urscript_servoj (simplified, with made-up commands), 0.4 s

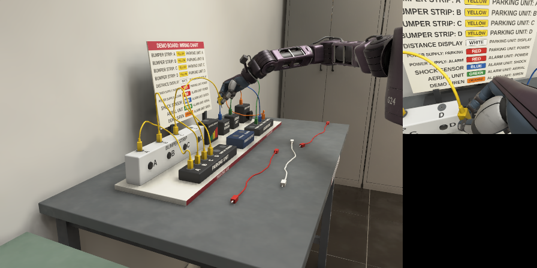R joints 63 93 -69 112 48 -50 113, 486 -439 200, 53 32 -78, 47 -88 -4, 2, tips 12 29 105, 13 49 107, 6 38 53, -9 36 47, -18 34 43. Torso joints 671. Base. Camera 635 744 396, -6 -96 -26, -100 7 -1
servoj([1.0972, 1.6212, -1.2062, 1.9598, 0.8427, -0.8794, 1.9714])
rq_move(249)
set_thumb([0.012, 0.029, 0.105])
set_index([0.013, 0.049, 0.107])
set_middle([0.006, 0.038, 0.053])
set_ring([-0.009, 0.036, 0.047])
set_little([-0.018, 0.034, 0.043])
set_torso([0.671])
set_base([0.000, 0.000, 0.0000])

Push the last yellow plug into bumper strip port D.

servoj([1.0496, 1.3965, -1.1925, 1.6193, 0.7031, -0.5904, 2.0598])
rq_move(255)
set_thumb([0.014, 0.045, 0.100])
set_index([0.016, 0.031, 0.100])
set_middle([0.006, 0.037, 0.054])
